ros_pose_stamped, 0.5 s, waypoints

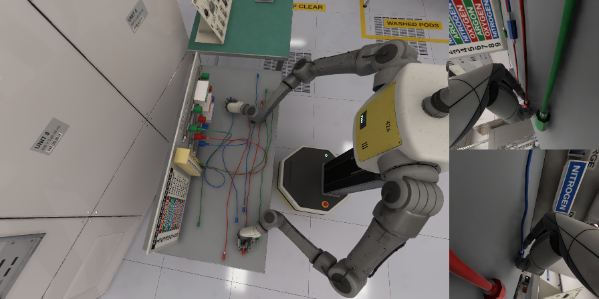R 695 -298 760, 26 -83 -50, 95 30 0, 11, tips 15 31 134, 16 70 136, 7 47 80, -11 43 71. L 501 532 761, 1 87 -50, -100 1 0, 9, tips 16 -33 134, 16 -69 135, 7 -47 79, -11 -43 71. Base. Camera 546 369 1877, 12 -29 -95, -98 -16 -7
right_pose: {position: {x: 0.6950, y: -0.2981, z: 0.7604}, orientation: {x: 0.513, y: 0.696, z: -0.296, w: 0.406}}
right_gripper: {position: 0.0110}
right_thumb: {thumb_x: 0.0154, thumb_y: 0.0315, thumb_z: 0.1340}
right_index: {index_x: 0.0161, index_y: 0.0701, index_z: 0.1356}
right_middle: {middle_x: 0.0069, middle_y: 0.0472, middle_z: 0.0800}
right_ring: {ring_x: -0.0107, ring_y: 0.0433, ring_z: 0.0713}
left_pose: {position: {x: 0.5012, y: 0.5323, z: 0.7606}, orientation: {x: -0.610, y: 0.614, z: 0.353, w: 0.356}}
left_gripper: {position: 0.0088}
left_thumb: {thumb_x: 0.0157, thumb_y: -0.0331, thumb_z: 0.1338}
left_index: {index_x: 0.0162, index_y: -0.0691, index_z: 0.1354}
left_middle: {middle_x: 0.0066, middle_y: -0.0471, middle_z: 0.0793}
left_ring: {ring_x: -0.0109, ring_y: -0.0434, ring_z: 0.0706}
base: {forward: 0.0000, left: 0.0000, turn_left: 0.000}

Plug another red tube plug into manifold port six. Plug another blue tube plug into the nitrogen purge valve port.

right_pose: {position: {x: 0.6948, y: -0.2984, z: 0.7582}, orientation: {x: 0.513, y: 0.698, z: -0.296, w: 0.403}}
right_gripper: {position: 0.0000}
right_thumb: {thumb_x: 0.0166, thumb_y: 0.0379, thumb_z: 0.1342}
right_index: {index_x: 0.0172, index_y: 0.0597, index_z: 0.1354}
right_middle: {middle_x: 0.0068, middle_y: 0.0474, middle_z: 0.0800}
right_ring: {ring_x: -0.0107, ring_y: 0.0433, ring_z: 0.0714}
left_pose: {position: {x: 0.5003, y: 0.5325, z: 0.7575}, orientation: {x: -0.610, y: 0.617, z: 0.352, w: 0.351}}
left_gripper: {position: 0.0003}
left_thumb: {thumb_x: 0.0178, thumb_y: -0.0549, thumb_z: 0.1266}
left_index: {index_x: 0.0206, index_y: -0.0470, index_z: 0.1270}
left_middle: {middle_x: 0.0067, middle_y: -0.0472, middle_z: 0.0734}
left_ring: {ring_x: -0.0109, ring_y: -0.0439, ring_z: 0.0645}
base: {forward: 0.0002, left: 0.0000, turn_left: 0.000}
